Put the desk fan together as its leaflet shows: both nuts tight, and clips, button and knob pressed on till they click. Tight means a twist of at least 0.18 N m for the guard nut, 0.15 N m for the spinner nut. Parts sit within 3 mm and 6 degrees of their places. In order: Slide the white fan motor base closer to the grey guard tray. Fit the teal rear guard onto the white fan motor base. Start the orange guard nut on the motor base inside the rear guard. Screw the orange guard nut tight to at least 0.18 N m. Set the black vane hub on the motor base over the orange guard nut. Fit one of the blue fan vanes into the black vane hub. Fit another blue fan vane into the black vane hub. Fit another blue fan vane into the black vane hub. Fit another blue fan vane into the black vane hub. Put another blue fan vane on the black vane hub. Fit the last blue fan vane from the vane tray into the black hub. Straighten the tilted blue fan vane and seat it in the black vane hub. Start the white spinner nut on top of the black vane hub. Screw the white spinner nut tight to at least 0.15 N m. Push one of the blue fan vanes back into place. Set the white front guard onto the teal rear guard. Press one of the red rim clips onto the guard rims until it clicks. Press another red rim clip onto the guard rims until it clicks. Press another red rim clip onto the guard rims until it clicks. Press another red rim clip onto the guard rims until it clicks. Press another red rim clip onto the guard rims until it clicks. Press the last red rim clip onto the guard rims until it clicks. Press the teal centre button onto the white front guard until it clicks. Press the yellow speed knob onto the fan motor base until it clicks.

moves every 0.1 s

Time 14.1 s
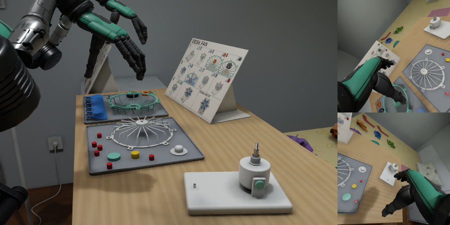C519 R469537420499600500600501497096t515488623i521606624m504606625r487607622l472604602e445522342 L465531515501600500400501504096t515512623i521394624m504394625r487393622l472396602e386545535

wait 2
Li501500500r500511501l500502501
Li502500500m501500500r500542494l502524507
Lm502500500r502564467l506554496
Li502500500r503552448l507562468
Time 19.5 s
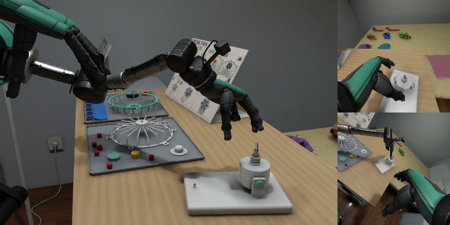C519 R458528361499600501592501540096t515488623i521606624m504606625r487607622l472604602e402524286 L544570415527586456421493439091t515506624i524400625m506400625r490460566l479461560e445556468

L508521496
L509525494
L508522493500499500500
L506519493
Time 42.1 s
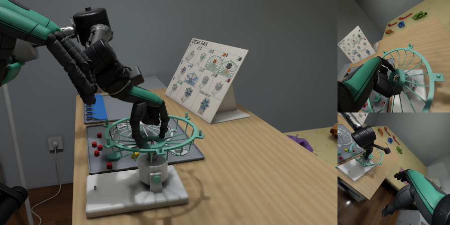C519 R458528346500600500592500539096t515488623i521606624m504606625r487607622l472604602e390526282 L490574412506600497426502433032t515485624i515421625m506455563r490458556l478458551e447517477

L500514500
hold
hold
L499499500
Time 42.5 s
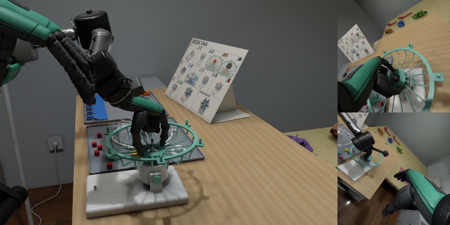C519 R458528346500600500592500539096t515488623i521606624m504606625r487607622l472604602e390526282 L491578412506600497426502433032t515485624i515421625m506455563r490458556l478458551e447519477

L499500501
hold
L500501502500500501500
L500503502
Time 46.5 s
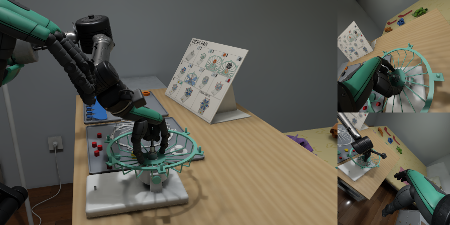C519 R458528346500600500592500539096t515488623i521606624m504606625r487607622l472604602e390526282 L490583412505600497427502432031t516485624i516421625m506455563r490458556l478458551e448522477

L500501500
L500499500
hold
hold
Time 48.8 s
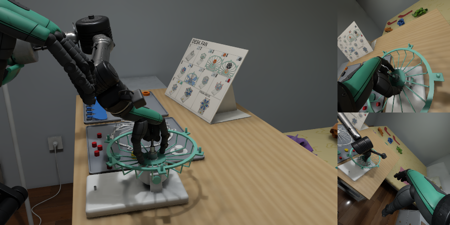C519 R458528346500600500592500539096t515488623i521606624m504606625r487607622l472604602e390526282 L490583412505600497427502432031t515484624i515421625m506456565r490458557l478458552e448522477

Lt500507500i500494500m500499507r500501505l501502507
Lt500509500i500493500m500500506
Li500496500r500500502l500502503
Lt500502500i500499500r500500502l500500502
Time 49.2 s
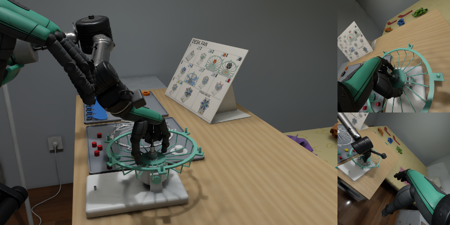C519 R458528346500600500592500539096t515488623i521606624m504606625r487607622l472604602e390526282 L490583412505600497427502432042t515492625i515414625m506456573r490459563l479461558e448522477

Lr500500502l500500501
L500492501r500500502
L500481501r500500502
L500466500
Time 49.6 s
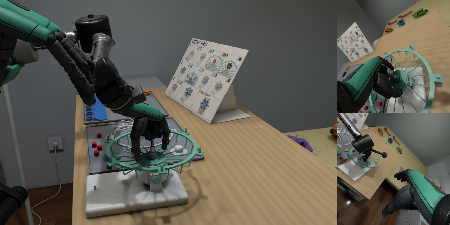C519 R458528346500600500592500539096t515488623i521606624m504606625r487607622l472604602e390526282 L491580412505600497427502432042t515492624i515414625m506456574r490460565l479461559e447521477

L500454500e494471501
L500454500e492466500
L499463500e492471500
L499479500e495482498
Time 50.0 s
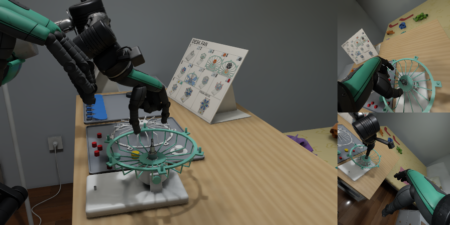C519 R458528346500600500592500539096t515488623i521606624m504606625r487607622l472604602e390526282 L491564412506600497427502432042t515492625i515414625m506456574r490460566l479461559e445509477

L500492500
hold
hold
hold
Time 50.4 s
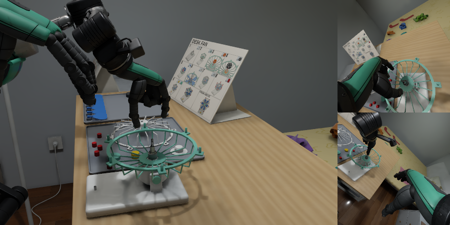C519 R458528346500600500592500539096t515488623i521606624m504606625r487607622l472604602e390526282 L491560412505600497427502432042t515492625i515414625m506456574r490460566l479461559e444507477

B503501500
B510504502
B519507503
B525509504
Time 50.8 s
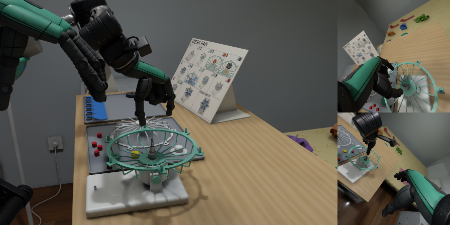C519 R463528348500600500592500540096t515488623i521606624m504606625r487607622l472604602e394526283 L495560415506600497427502432042t515492625i515414625m506456574r490460566l479461559e448507479

B526509504
B521507503
B513504502
hold
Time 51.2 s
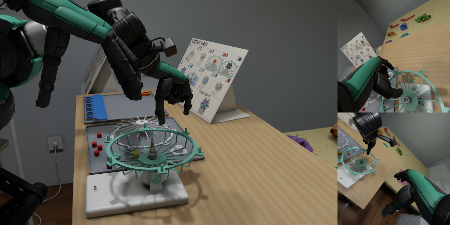C519 R472528352499600500591501540096t515488623i521606624m504606625r487607622l472604602e404526286 L504561418505600497428502431042t515492625i515414625m506456574r490460566l479461559e456507482

hold
hold
hold
hold
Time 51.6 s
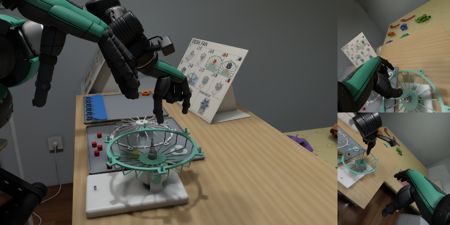C519 R472528351500600500591500540096t515488623i521606624m504606625r487607622l472604602e404526286 L503561418505600497428502431042t515492625i515414625m506456574r490460566l479461559e456507482

hold
hold
hold
Li500499500m500500501
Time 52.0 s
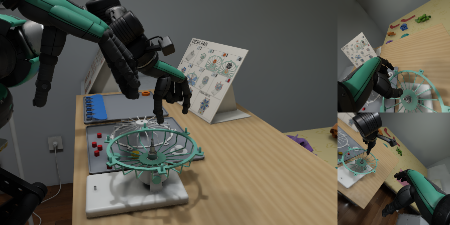C519 R472528351500600500591500540096t515488623i521606624m504606625r487607622l472604602e404526286 L503560418505600497428502431042t515492625i515414625m506456574r490460566l479461559e456507482

Lt500505501i502493501m499499514
Lt500512500i505489501m499487535
Lt500517499i507484499m499456547
Lt500515498i506490499m501446536
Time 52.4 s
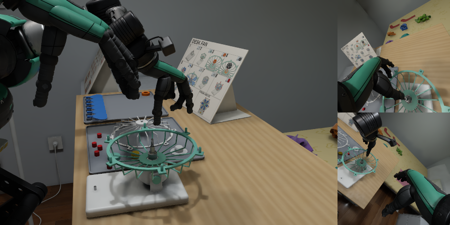C519 R472528351500600500591500540096t515488623i521606624m504606625r487607622l472604602e404526286 L503561418505600497428502431076t515507624i521400625m505432618r490460566l479461559e456507482

Li504492499m501452516
Li502496499m501474502
Lm501488500
Li500501500m500500499
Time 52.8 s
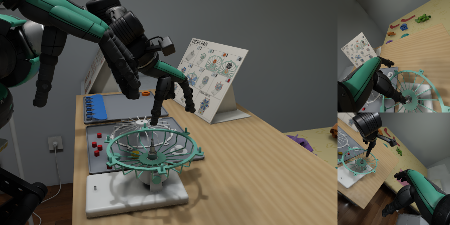C519 R472528351500600500591500540096t515488623i521606624m504606625r487607622l472604602e404526286 L503561418505600497428502431096t515512623i523397625m506394626r490460566l479461559e456507482

L498501508500498500500t500494501i500505500m500508500
L496503519499495499500t500489502i500510500m500511500e493492514
L492505536499490498500t500484501m500512500e488489525
L489506551498485498500t500487500m500512500e485496537
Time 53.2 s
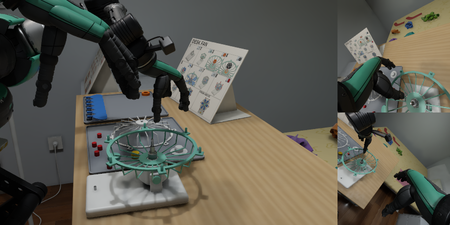C519 R472528351500600500591500540096t515488623i521606624m504606625r487607622l472604602e404526286 L501562428508600496435502424076t515499625i523408626m506408625r490460566l479461559e454505488

L487509561498483498500t500490500i500506499m500512500e482505546
L487508565498482497500i500510500m500505500e478506546
L486509566498481497500t500495500m500505500e474508546
L485509565499481498500i500504500
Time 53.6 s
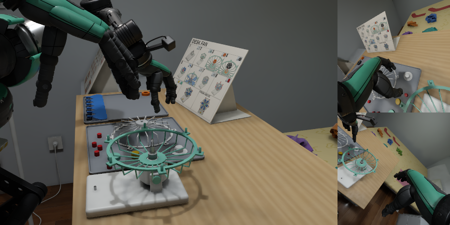C519 R472528352500600500591500540096t515488623i521606624m504606625r487607622l472604602e404526286 L497566452512599495454501411061t515492625i523417626m506416625r490460566l479461559e445507508

L485508565499481498500t500497500i500502500
L486509565499481497500
L486509565499481497500t500494500i500504500m500503500r500500499l500500499e463516536
L486509565500482497500t500499500i501500500m500501500r500501500l500501500e461515532
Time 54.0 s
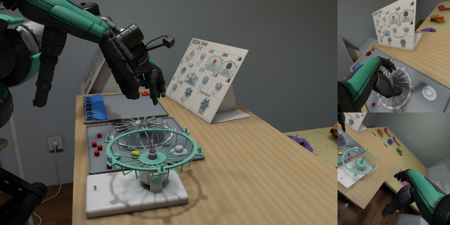C519 R472528352500600500591500540096t515488623i521606624m504606625r487607622l472604602e404526286 L491570482518598497482500402052t515487625i523420626m506419625r490460565l479461559e431514525

L486509564500482497500t500495499i500502499m500503499r500500499l500500499e460516528
L486509564501481496500t499501500i500499500m500499500r500500501l500500501
L486509564501481496500i500499500
L486509564501481497500
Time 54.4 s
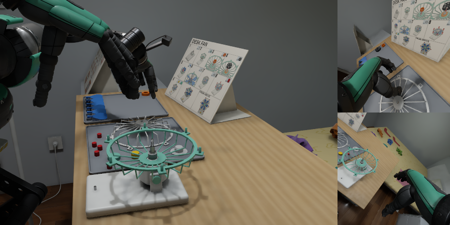C519 R472528351500600500591500540096t515488623i521606624m504606625r487607622l472604602e404526286 L487573505523597501505500400052t515486624i524419625m506419625r490460566l478461560e415522535

L486509564501481497500
L486509564501481496500t500501500
L486509564502482496500
L487508564502482497500
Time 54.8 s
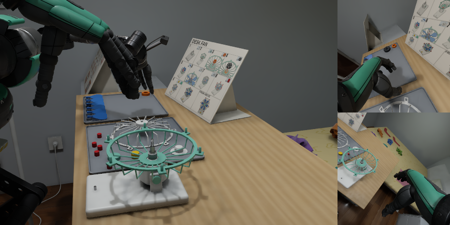C519 R472528351500600500591500540096t515488623i521606624m504606625r487607622l472604602e404526286 L481578536526596509534500406054t515488625i524419626m506419625r490460566l478461560e401530540

L487509564502481497500
L487509563502481496500
L487509563503481496500
L487508564503481497500
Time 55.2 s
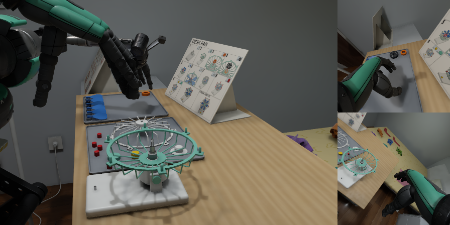C519 R472528351500600500591500540096t515488623i521606624m504606625r487607622l472604602e404526286 L476582563527594519558499419054t515488625i524419626m506419625r490460566l478461560e394533541

L488508564503482497500
L488508563503482497500
L488509562503482497500
L489508561504482497500
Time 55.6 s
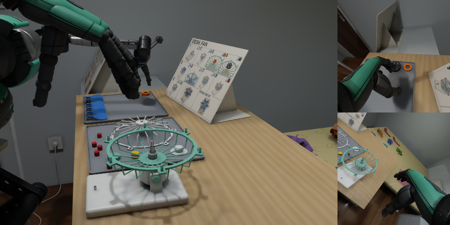C519 R472528351500600500591500540096t515488623i521606624m504606625r487607622l472604602e404526286 L471586590524593528577499436054t515488625i524419626m506419625r490460566l478461560e396532541

L491506552503485498500
L494504537503489498500e519495498
L497502521502494499500e513496499
L500499509e506496499
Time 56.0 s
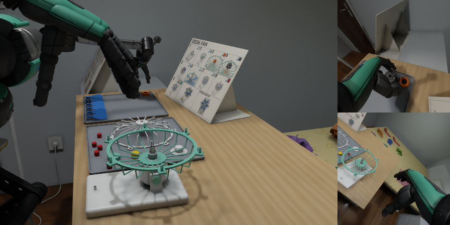C519 R472528352500600500591500540096t515488623i521606624m504606625r487607622l472604602e404526286 L468588603522591534585499448054t515488625i524419626m506419625r490460566l478461560e403531540

hold
hold
L500500499
hold
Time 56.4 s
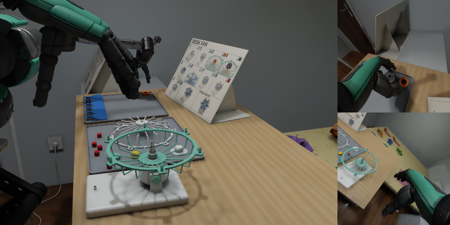C519 R472528351500600500591500540096t515488623i521606624m504606625r487607622l472604602e404526286 L468588604522591534585499447054t515488625i524419626m506419625r490460566l478461560e404530539

L500502501
L502509504500499499500
L503517506
L504524508
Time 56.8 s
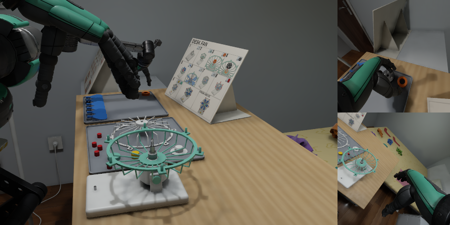C519 R472528351500600500591500540096t515488623i521606624m504606625r487607622l472604602e404526286 L469593606522591535586499448054t515488625i524419626m506419625r490460566l478461560e406530539

L505525508
L504521507
L503515506
L502512505
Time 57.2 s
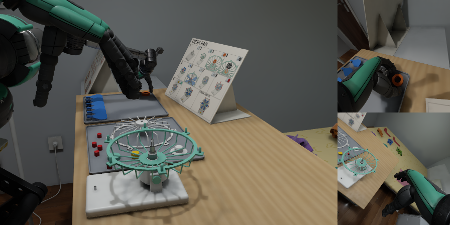C519 R472528352500600500591500540096t515488623i521606624m504606625r487607622l472604602e404526286 L471601609522591535586499448054t515488625i524419626m506419625r490460566l478461560e412532537

L503510504
L501506502
L501502501
hold
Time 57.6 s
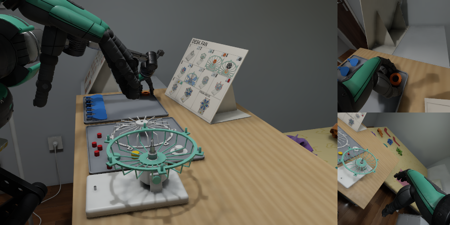C519 R472528351500600500591500540096t515488623i521606624m504606625r487607622l472604602e404526286 L471603610522591535586499448054t515488625i524419626m506419625r490460566l478461560e415533536

Lt500497500i500503500m500503500
Lt500495500i500505500m500505500
Lm500505500
Lt500495500i500505500m500505500
Lt500496500i500505500m500505500
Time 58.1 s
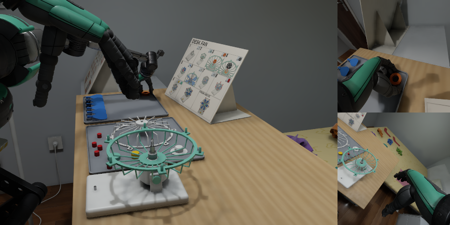C519 R472528351500600500591500540096t515488623i521606624m504606625r487607622l472604602e404526286 L471603610522591535586499448044t515483625i524424626m506424625r490460566l478461560e415533536

Lt500496500i500505500m500505500
Lt500496500i500506500m500505500
Lt500496500i500506500m500505500
Lt500495500i500506500m500505500
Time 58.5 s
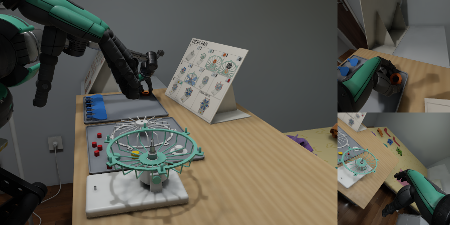C519 R472528351500600500591500540096t515488623i521606624m504606625r487607622l472604602e404526286 L471603610522591535586499448035t515479625i524430626m506429625r490460566l478461560e415533536

Lt500500499i500506500m500500499
Lt500495499i500502499m500502499r500500499l501500499
Lt501488497i499503498m500504498r500500497l501500497
Lt501486497i499505498m500506498
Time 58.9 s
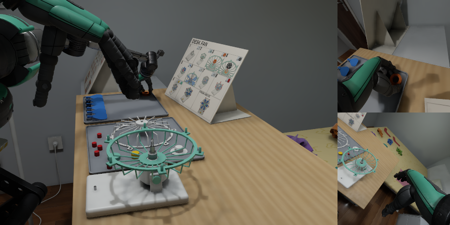C519 R472528351500600500591500540096t515488623i521606624m504606625r487607622l472604602e404526286 L471603610522591535586499448031t515478624i524433625m506430625r490460565l479461559e415533536

Lt501490498i499504499m500505499r500500497
Lm500506499r500500497l501500497
Lt500490498m500507498
Lt500488498i500502500m500508497r500500497
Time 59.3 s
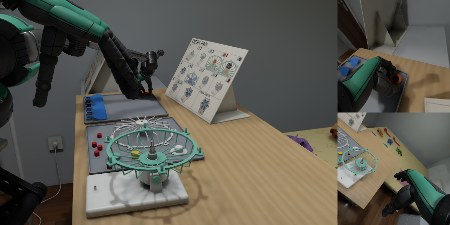C519 R472528351500600500591500540096t515488623i521606624m504606625r487607622l472604602e404526286 L471603610522591535586499448029t516477624i523436624m506430625r490460562l479461556e415533536

Lt500487498i500503500m500509497r500500497l500500498
Lt500486497l500500498
L499500500i499503499m499510497r500499497l500500498
L498496498l500499498
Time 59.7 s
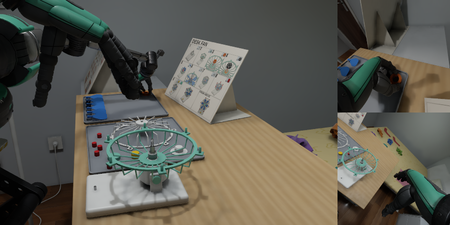C519 R472528351500600500591500540096t515488623i521606624m504606625r487607622l472604602e404526286 L471603609522591535586499448028t516476624i524436625m506430625r490460558l479461553e415533536

L498491494
L499486482500503500500
L501483467500507500500t499487497r499499499l500499499
L504483451500512500500
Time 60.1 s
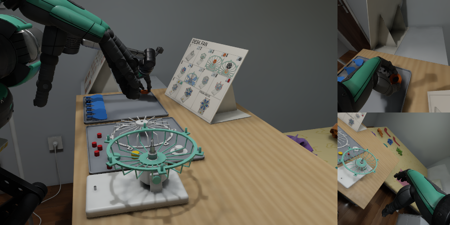C519 R472528352500600500591500540096t515488623i521606624m504606625r487607622l472604602e404526286 L471598602524591534583499444028t516476624i523436625m505430625r490459557l479459551e406532539

L506485440500515500500
L507487435500516500500r500498499l500499500
L508487435500516500500
L508487435499516500500
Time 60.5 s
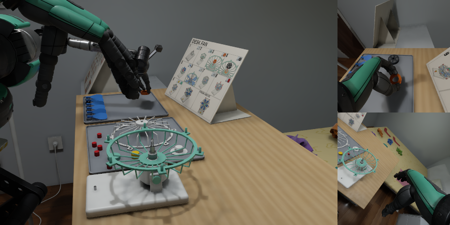C519 R472528351500600500591500540096t515488623i521606624m504606625r487607622l472604602e404526286 L474592576531591528569499428028t515476624i523436625m505430625r490457556l478458551e394533541

L507487435499516500500
L507487435499516500500
L508487435499516501500
L508487434500516501500
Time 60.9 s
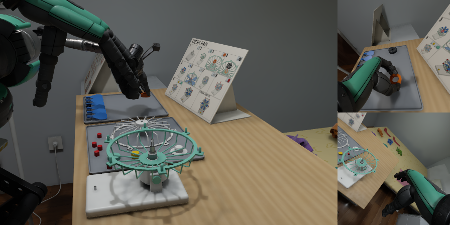C519 R472528351500600500591500540096t515488623i521606624m504606625r487607622l472604602e404526286 L476587552536591521553499415028t515476624i523436625m505430625r490457556l478458551e392533541

L508487434500517501500
L508487434499517500500t498487497i500502500
L508487435499516500500
L508487435499516500500e532489495
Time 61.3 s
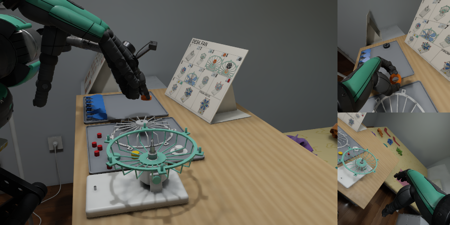C519 R472528351500600500591500540096t515488623i521606624m504606625r487607622l472604602e404526286 L479581525540591513532499405028t515476624i523437625m505430625r490457556l478458551e400531540

L508488434499517501500e536485493
L508487434500517501500m501511496e541481489
L508488435500517501500e544481483
L508486435499516500500e544480479
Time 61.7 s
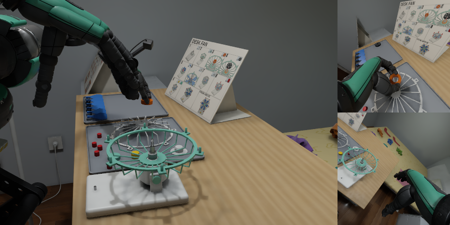C519 R472528351500600500591500540096t515488623i521606624m504606625r487607622l472604602e404526286 L482576494541591502507500400028t514476624i524437625m506430625r490457556l478458551e417524535

L508486434499516500500
L508487435499517500500
L508487435499517501500e541482467
L509487434499516501500e540482462
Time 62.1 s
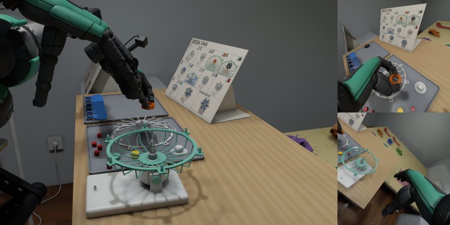C519 R472528351500600500591500540096t515488623i521606624m504606625r487607622l472604602e404526286 L485570467540591493484499401028t514476624i524437625m507430625r490457556l478458551e434517523

L509486434499516500500e536484461
L508487434499517500500e532488459
L508486435499517500500t501487497i500501500m499511496e528487458
L508487435500517500500e525489456
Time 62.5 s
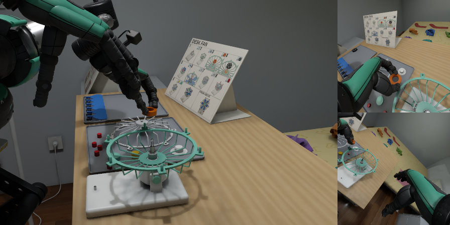C519 R472528351500600500591500540096t515488623i521606624m504606625r487607622l472604602e404526286 L488564439537591484462499408028t514476624i524437625m507430625r490457556l478458551e448510505

L508488436499517500500e520491457
L507495442499516500500
L506504453499515500500
L504514473499511500500
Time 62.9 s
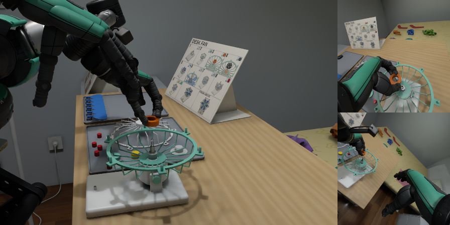C519 R472528351500600500591500540096t515488623i521606624m504606625r487607622l472604602e404526286 L490562415533591476442499419028t515476624i524437625m506430625r490457556l478458551e455509489

L502518491499506500500
L500512500
L500504501t499491498i500499500m500509497
hold
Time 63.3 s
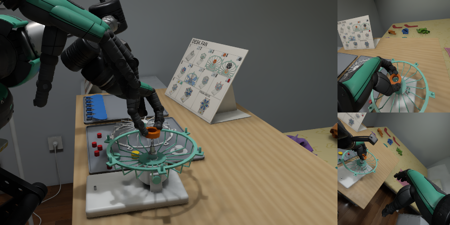C519 R472528352500600500591500540096t515488623i521606624m504606625r487607622l472604602e404526286 L491567413531591474438499422028t515476624i524437625m506430625r490457556l478458551e456511488

hold
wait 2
L500500501
hold
hold
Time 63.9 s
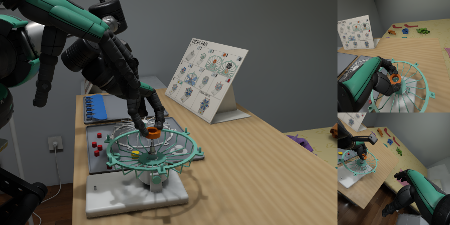C519 R472528351500600500591500540096t515488623i521606624m504606625r487607622l472604602e404526286 L491567413531591473438499422028t515477624i524437625m506430625r490457556l478458551e456511488

L500501500500501499500
L500503500499501498500
L499507500498501497500
L499513500498500497500e501504501
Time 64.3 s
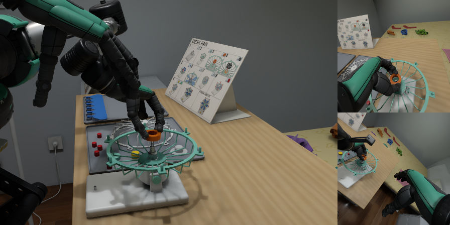C519 R472528351500600500591500540096t515488623i521606624m504606625r487607622l472604602e404526286 L491569413534590471437499423028t515477624i524436625m506430625r490457556l478458551e456512489

L499518500499500498500e502505498
L500518499
L500516500
L500509500
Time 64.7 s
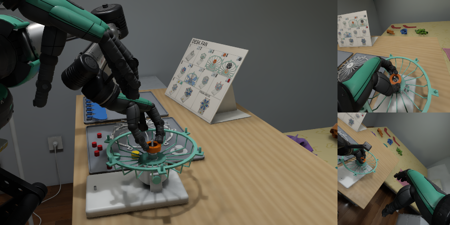C519 R472528351500600500591500540096t515488623i521606624m504606625r487607622l472604602e404526286 L491577413535589471437499422028t515477624i524436625m506430625r490457556l478458551e457515488

hold
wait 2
L500500501
hold
L499501500
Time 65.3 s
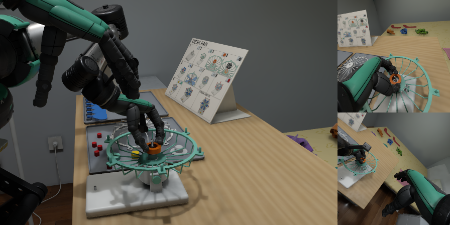C519 R472528351500600500591500540096t515488623i521606624m504606625r487607622l472604602e404526286 L491577413535589471437499422028t515477624i524436625m506430625r490457556l478458551e457515488

L498502500499499499500
L498503500
L499503500500500500500
L500502500
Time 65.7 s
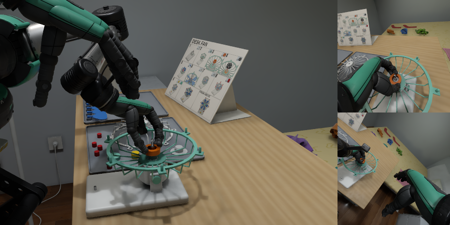C519 R472528351500600500591500540096t515488623i521606624m504606625r487607622l472604602e404526286 L490578413535589471437499422028t515477624i524436625m506430625r490457556l478458551e457516488

L500501500
L500501500
L500502500
hold
